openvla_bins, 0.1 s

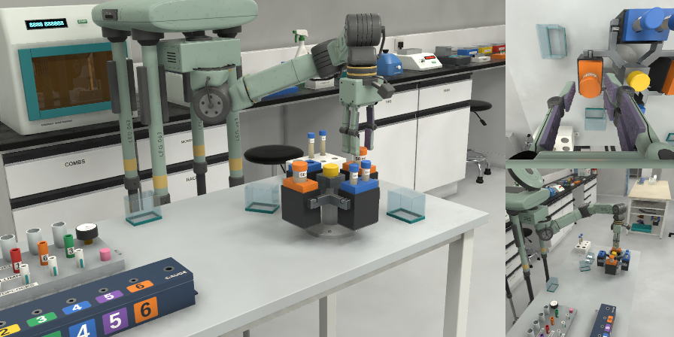R 238 -55 1256, 3 96 29, -82 19 -54, 43. Base. Camera 1302, -4 -96 -29

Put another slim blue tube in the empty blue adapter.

126 114 135 129 138 131 92 128 128 128
